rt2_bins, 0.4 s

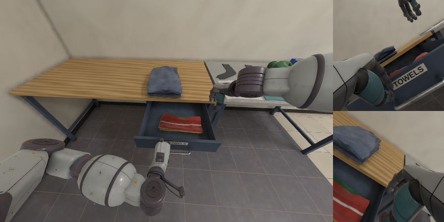R 715 -214 927, 10 0 -100, 100 2 10, 56, tips 21 20 153, 30 96 154, 6 96 155. L 513 41 760, 57 1 -82, -82 -2 -57, 4, tips 21 -46 154, 30 -70 155, 6 -70 154. Base. Head 5 45. Camera 235 7 1329, 70 6 -71, 9 -100 0

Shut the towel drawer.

0 128 128 128 128 128 128 135 128 128 128 128 128 128 128 128 128 127 128 119 127 119 129 246 128 128 128 128 128 128 128 128 128 128 128 128 128 128
